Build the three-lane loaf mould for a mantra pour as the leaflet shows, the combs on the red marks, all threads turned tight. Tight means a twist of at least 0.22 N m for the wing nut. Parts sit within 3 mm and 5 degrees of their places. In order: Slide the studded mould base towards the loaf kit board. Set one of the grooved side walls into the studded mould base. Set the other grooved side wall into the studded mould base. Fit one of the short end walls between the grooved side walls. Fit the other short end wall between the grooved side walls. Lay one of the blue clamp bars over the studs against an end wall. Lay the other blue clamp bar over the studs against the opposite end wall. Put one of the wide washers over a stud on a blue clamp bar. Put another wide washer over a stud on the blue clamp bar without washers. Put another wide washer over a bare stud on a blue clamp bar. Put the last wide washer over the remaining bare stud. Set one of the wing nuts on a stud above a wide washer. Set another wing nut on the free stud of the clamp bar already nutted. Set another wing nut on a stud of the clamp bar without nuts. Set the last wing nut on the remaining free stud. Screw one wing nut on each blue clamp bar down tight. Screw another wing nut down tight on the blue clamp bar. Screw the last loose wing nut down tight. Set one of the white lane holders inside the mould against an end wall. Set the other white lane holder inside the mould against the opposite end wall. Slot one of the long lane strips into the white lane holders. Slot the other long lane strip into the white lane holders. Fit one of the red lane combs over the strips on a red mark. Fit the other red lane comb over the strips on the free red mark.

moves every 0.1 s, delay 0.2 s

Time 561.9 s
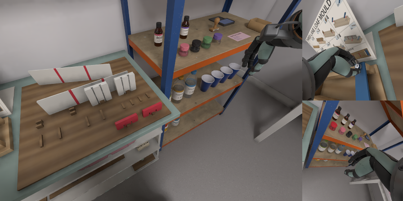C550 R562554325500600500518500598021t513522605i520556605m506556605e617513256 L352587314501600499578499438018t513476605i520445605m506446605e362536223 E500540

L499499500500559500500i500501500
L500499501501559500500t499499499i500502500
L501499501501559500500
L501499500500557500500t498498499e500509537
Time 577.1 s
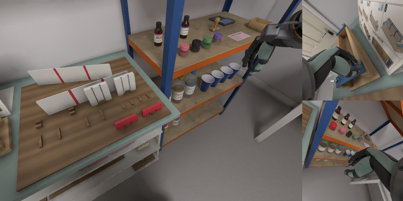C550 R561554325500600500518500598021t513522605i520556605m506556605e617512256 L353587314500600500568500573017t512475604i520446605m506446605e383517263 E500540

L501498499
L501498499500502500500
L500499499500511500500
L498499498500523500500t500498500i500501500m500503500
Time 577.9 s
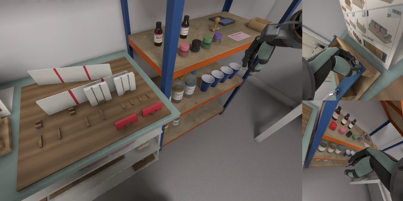C550 R561554325500600500518500598021t513522605i520556605m506556605e617512256 L352588314500600500594500534013t513474605i520447605m506450605e375517251 E500540

L499499499500542500500t499500500m500506500
L499499499500542499500t499495499i500503499m500501499
L499499499500542500500t499488497i499507499m499502498
L499499499500542500500t500482494i499510497m499505496
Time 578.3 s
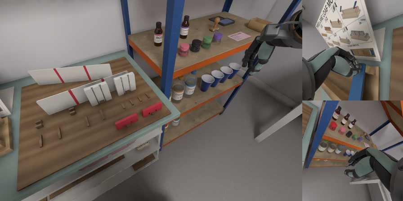C550 R561554325500600500518500598021t513522605i520556605m506556605e617512256 L351588314501600500595499470012t514475605i520446605m506456606e365528234 E500540

L499499499500542500500t500481493i498510497e492528471
L499499500501542500500i498511497m500505498
L499498500500542499500
L499498500500543499500t498486495
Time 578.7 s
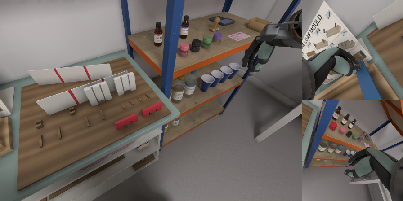C550 R561554325500600500518500598021t513522605i520556605m506556605e617512256 L351588314500600499565500424003t515470604i520448605m505460602e362538223 E500540

L499498501500543500500i499512496
L500498501500542500500
L501499501500542500500t495485495
L501498500500543500500t497483494m500501500
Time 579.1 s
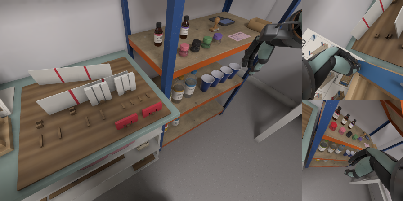C550 R562554325500600500518500598021t513522605i520556605m506556605e617512256 L351588315500600499498499400003t518470604i519447606m505462602e361548220 E500540

L501498500500538500500
L502498500500530500500
L502498499500517500500
hold
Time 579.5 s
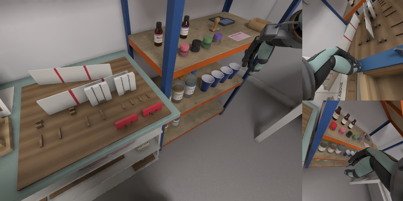C550 R562554325500600500518500598021t513522605i520556605m506556605e617512256 L351588316500600500446500416002t522469604i518447606m505463602e361550230 E500540

L502498498500502501500
hold
hold
hold
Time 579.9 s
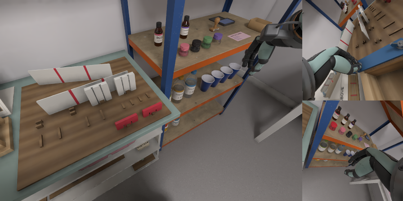C550 R562554325500600500518500598021t513522605i520556605m506556605e617512256 L351588316500600500442500419001t523469604i518447606m505463602e361551231 E500540

hold
L502498498
L502499498
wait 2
L501498497500489500500t494486495m500499500
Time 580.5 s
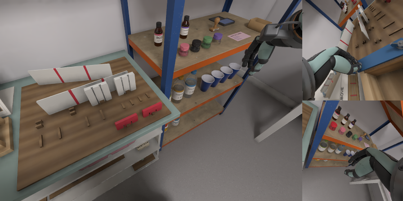C550 R561554325500600500518500598021t513522605i520556605m506556605e617512256 L351588316500600500442500418001t523469604i518447606m505463602e361551231 E500540

L501498497500478499500t494494498i501506498m501493502
L501498497500476499500t493505500i501499499m500484503
L501498498500478500500t492509501i501497499m500482503
L501496498500485500500t491510501i501497500m500487502
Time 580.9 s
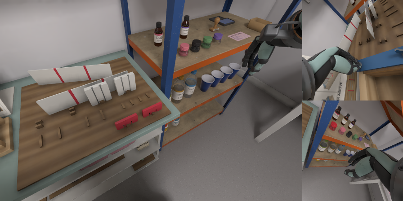C550 R561554325500600500518500598021t513522605i520556605m506556605e617512256 L351588315501600500461500408003t522469604i519447606m505459603e361550226 E500540

L501494499500491500500t491509500i501497500
L500492499t492506499i500498500
L500489499t494503499i500499500
L501487499t498500500
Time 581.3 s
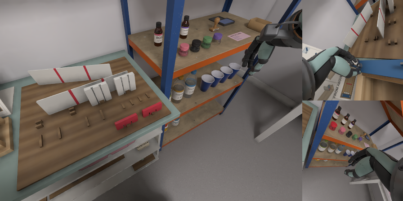C550 R561554325500600500518500598021t513522605i520556605m506556605e617512256 L351586315501600500481500402023t512480604i520444605m505444605e361547222 E500540

L501486498t502498501i500501500
L501482499500504500500t504497501i500501500
L502479499500510500500
L502472500500515501500
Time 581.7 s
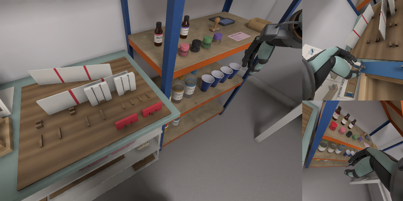C550 R561554325500600500518500598021t513522605i520556605m506556605e617512256 L351581315501600500480500402023t510480604i520444605m505444605e361546222 E500540

L501465500500518501500
L501464500500519500500
L501467499500518500500
L501473499500513500500
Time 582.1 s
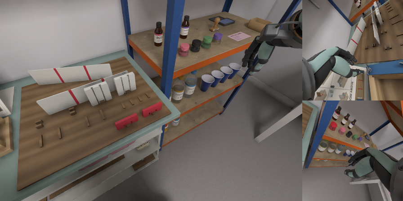C550 R562554325500600500518500598021t513522605i520556605m506556605e617512256 L351567315500600500454500411021t513478605i520444605m505444605e362538229 E500540

L501481499500509500500
L501490498
hold
L502498498
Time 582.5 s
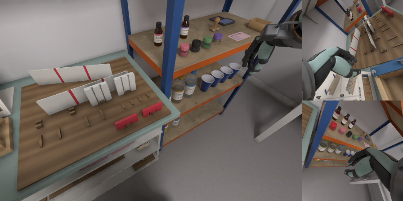C550 R561554325500600500518500598021t513522605i520556605m506556605e617512256 L351559315500600500442500419021t513478605i520444605m505444605e365529234 E500540

hold
B500501501
B498508508
B494521522
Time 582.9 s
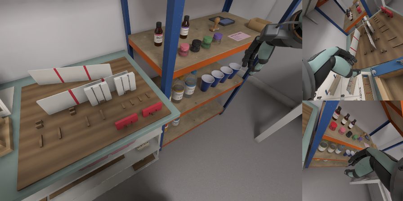C550 R562554325500600500518500598021t513522605i520556605m506556605e617512256 L351559316500600500442500419021t513478605i520444605m505444605e365530234 E500540

B489535536
B485545546
B483551552
B483552553
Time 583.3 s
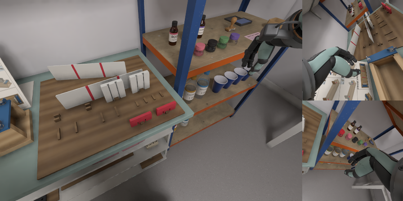C550 R560554325499600499518501598021t513522605i520556605m506556605e615512255 L350558315500600499442499419021t513478605i520444605m506444605e362530232 E500540

B485547548
B488537539
B492524526
B497510511
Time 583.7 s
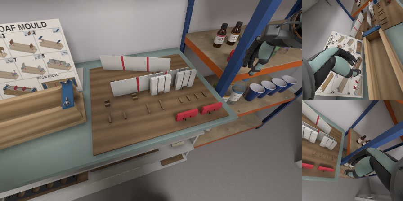C550 R562554325501600500518500598021t513522605i520556605m506556605e623512255 L352560316501600500442500419021t513478605i520444605m505444605e370530236 E500540

hold
hold
hold
hold
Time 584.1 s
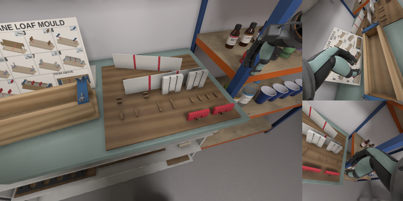C550 R563554326500600500518501598021t513522605i520556605m506556605e618513256 L352559316500600500442500419021t513478605i520444605m506444605e365529234 E500540

hold
hold
hold
hold
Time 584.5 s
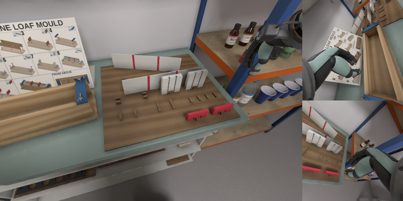C550 R562554325500600500518500598021t513522605i520556605m506556605e618512256 L351559316500600500442500419021t513478605i520444605m505444605e365530234 E500540

hold
hold
L501499498
L504500498499499499500
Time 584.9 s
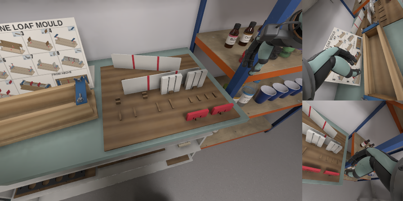C550 R561554325500600500518500598021t513522605i520556605m506556605e617512256 L351559315500600499442500419021t513478605i520444605m505444605e364530234 E500540

L508502499497497499500e500501500
L512503500495495498500e499503502
L516504501494495498500e499504503
L520505501492494498500e499504505
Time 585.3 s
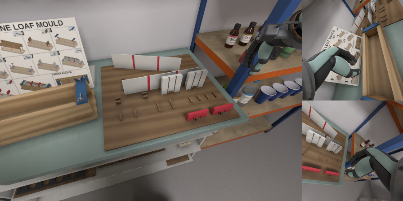C550 R562554325500600500518500598021t513522605i520556605m506556605e617512256 L354561316502600495445497416021t513478605i520444605m505444605e364531234 E500540

L524506503491492497500e499506506
L528506504492491498500e499505506
L532507505491490499500e499507509
L536505507491490499500e500507512
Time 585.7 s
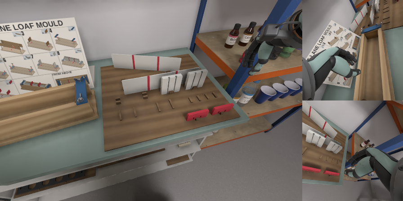C550 R561554325500600500518500598021t513522605i520556605m506556605e617512256 L364564317506598483455487412021t513478605i520444605m505444605e364533236 E500540

L540503509493490500500e501504514
L543502510494489502500e501506515
L546498510495488503500e502504517
L548496509497488504500e504500519
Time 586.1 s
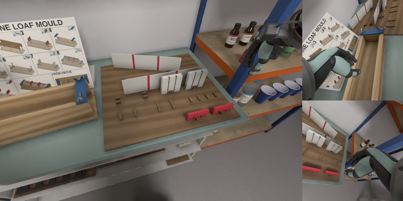C550 R561554325500600500518500598021t513522605i520556605m506556605e617512256 L381567321509595472470476408021t513478605i520444605m505444605e364535241 E500540

L548493507499489505500e506496521
L547490506502489505500e507494521
L545488505504489505500e507490517
L543488502506489505500e508489517
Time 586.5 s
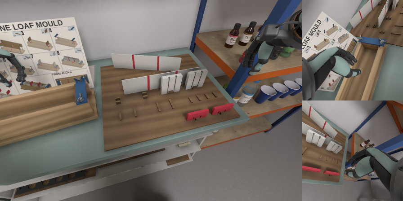C550 R561554325500600500518500598021t513522605i520556605m506556605e617512256 L402565325506596471489472405021t513478605i520444605m505444605e366533250 E500540

L539486500508489505500e509486515
L535485499509491504500e509485513
L531486497509492503500e509485511
L526487496509493502500e508486508
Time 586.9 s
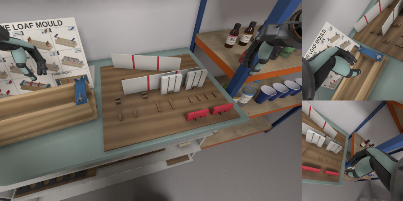C550 R561554325500600500518500598021t513522605i520556605m506556605e617512256 L419560326502598482506482402021t513478605i520444605m505444605e370527256 E500540

L522488496509494501500e507487506
L517490496508495501500e506488504
L513492496506497501500e505490503
L509494496504498500500
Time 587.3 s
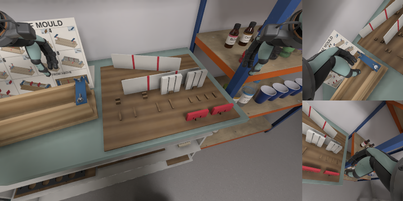C550 R561554325500600500518500598021t513522605i520556605m506556605e617513256 L428556326501600494515494401021t513478605i520444605m506444605e372522258 E500540

L505496497503499500500
hold
L500498499
hold
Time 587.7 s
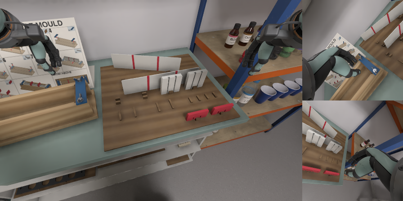C550 R561554325500600500518500598021t513522605i520556605m506556605e617512256 L431554325500600500517500402021t513478605i520444605m505444605e374519259 E500540

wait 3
L499499499
L498499499
hold
hold
L500498499
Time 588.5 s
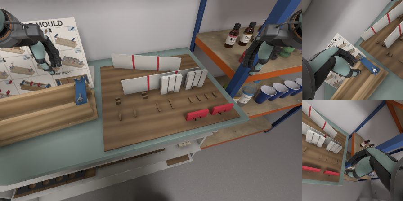C550 R561554325500600500518500598021t513522605i520556605m506556605e617512256 L431554325500600500517500402021t513478605i520444605m506444605e374519259 E500540

hold
R506497500
R518495501
R532491502
R546488504
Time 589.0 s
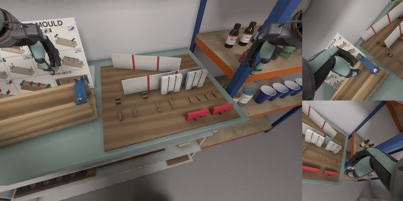C550 R564554325500600500518500598021t513522605i520556605m506556605e618513255 L431554325500600500517500402021t513478605i520444605m505444605e374519259 E500540

R553487505
R553487505
R544489504500499499500
R531492503
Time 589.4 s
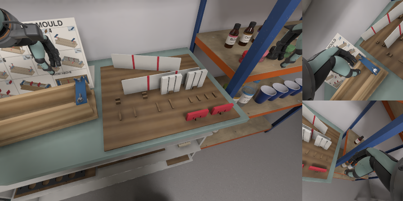C550 R584549328499600500518501598021t513522605i520556605m506556605e622518246 L431554325500600500517500402021t513478605i520444605m505444605e374519259 E500540

R517495501
R506496500
hold
hold
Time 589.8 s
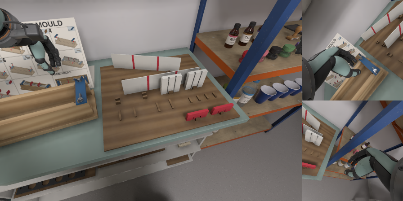C550 R596547329500600499517501599021t513522605i520556605m506556605e624520241 L431554325500600500517500402021t513478605i520444605m506444605e374519259 E500540

hold
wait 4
Lt500501500i500498501
Lt500508501i500490502m500495501
Lt500519501i499479501m499484502
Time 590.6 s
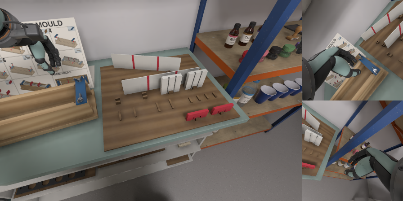C550 R596546329500600500517500599021t513522605i520556605m506556605e624520241 L431554325500600500517500402021t513478605i520444606m505444605e374519259 E500540

Lt500528499i498473499m499474501
Lt500526497i498476497m498473499
Lt500517497i498486497m498480498
Lm499490498
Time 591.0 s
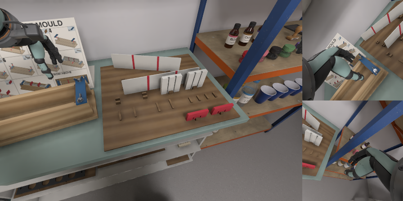C550 R596546329500600500517500599021t513522605i520556605m506556605e624520241 L431554325500600500517500402071t512502605i519417606m505421607e374519259 E500540

hold
hold
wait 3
L509502503500499500500t500490501i500508501m500505500
L520506507t500485501i500513501m500511500
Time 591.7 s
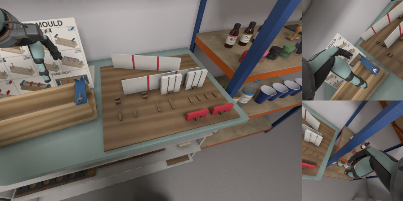C550 R596546329500600500517500599021t513522605i520556605m506556605e624520241 L431554325500600500517500402081t512510603i518411604m503411605e374519259 E500540

L532511512500499500500t500484501i500514501m500513500
L541514517500499500500t500486500i500512500m500513500
L548516520t500486500i500512500m500512500
L552518520500499499500t500487500i500511500m500512500
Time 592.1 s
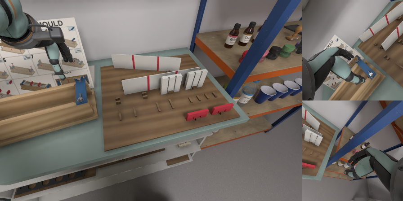C550 R596546330500600500517500599021t513522605i520556605m506556605e624520242 L441558330500600500519500402060t513496604i518425605m504422605e382519273 E500540

L554519520501498499500t500487500i500512500m500512500
L553518520501498500500t500494500i500511500m500512500
L553518521i500506500m500505500
L553518521501499499500t500498500i500504500m500505500
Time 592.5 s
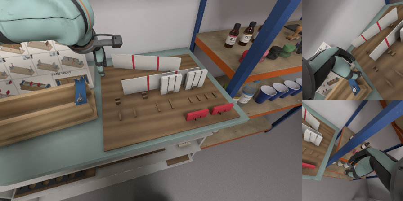C550 R596547329500600499517500599021t513522605i520556605m506556605e624520241 L461565338500600499521499402034t512482604i518437606m504434605e396520287 E500540

L553519521501498499500t500499500m500501500
R498498499 L552519521t501493499i500506499m500503500
L552518521501499499500t501500500i500501500m500501500
L551518521501499499500t501494499i500504499m500503500
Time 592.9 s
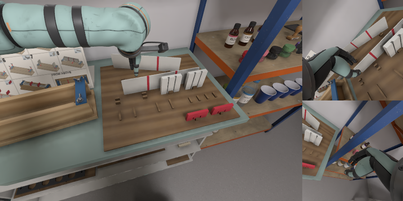C550 R596547329500600500517500599021t513522605i520556605m506556605e624520241 L488575349499600499524499403023t512479604i518444606m504442605e426526301 E500540

L546516519501499499500t500502500i500497500m500501500
L539513515501499499500
L528510511502499499500
L518506507
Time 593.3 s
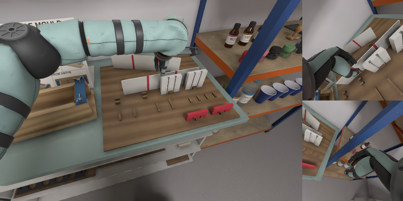C550 R595547329500600499517500599021t513522605i520556605m506556605e624520241 L509583358499600498525499403018t513476604i518446605m504444605e450534303 E500540

L508502503
hold
hold
hold
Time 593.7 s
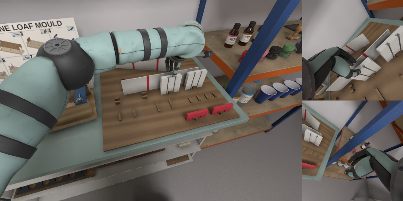C550 R595547329500600500517500599021t513522605i520556605m506556605e623520241 L517586361500600500526500404021t513478604i518444605m504444605e457537302 E500540

L499498499
hold
L499498499
hold
L499501498
L500507497
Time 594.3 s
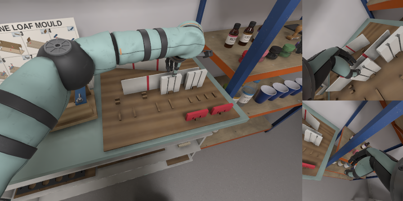C550 R595547329500600499517500599021t513522605i520556605m506556605e624520241 L517586362500600500526500403022t513478604i518444605m504444605e457537302 E500540

L500511497
L499512498
L499508499
L499502499
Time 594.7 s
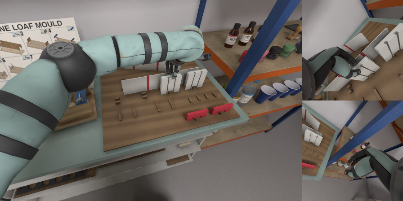C550 R595547329500600500517500599021t513522605i520556605m506556605e624520241 L517590361500600500526500403022t513478604i518444605m504444605e457540302 E500540

hold
Lt500498500i500502500m500503500
Lt500496500i500504500m500505500
Li500504500
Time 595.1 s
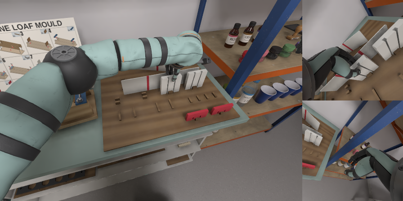C550 R595546329500600500517500599021t513522605i520556605m506556605e624520241 L517592361500600500526500403021t513478604i518444605m504444605e457540302 E500540

Li500504500m500505500
Li500504500m500505500
Lt500502500i500504500m500500499
Li500505500m500499499
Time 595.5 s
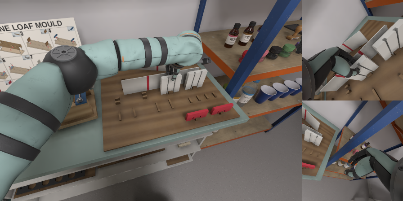C550 R595547329500600500517500599021t513522605i520556605m506556605e624520241 L517592361500600500526500403014t513475604i518448605m504449606e457540302 E500540

Lt500496499i500501499m500502499
Lt501489497i500503498m500504499
Lt501485496i500505497m500506498
L499497498t501488497m500505499
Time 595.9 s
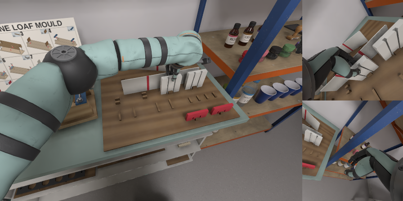C550 R595547329500600500517500599021t513522605i520556605m506556605e624520241 L517592361500600500526500403014t513476604i518450605m504450605e457540302 E500540

L499491498
L498484499i499507498m500505498
L498481499
L499482498
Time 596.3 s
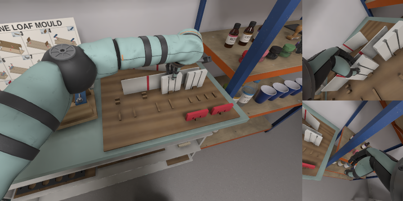C550 R595547329500600499517501599021t513522605i520556605m506556605e624520241 L517590361500600500526500403012t513474604i518450605m503450606e457539302 E500540

L499488498
hold
hold
hold
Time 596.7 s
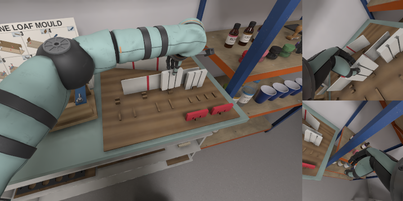C550 R595546329500600500517500599021t513522605i520556605m506556605e624520241 L517584361500600500526500403011t513474604i517450605m503451605e457536302 E500540

hold
hold
L498498498
L497498498
hold
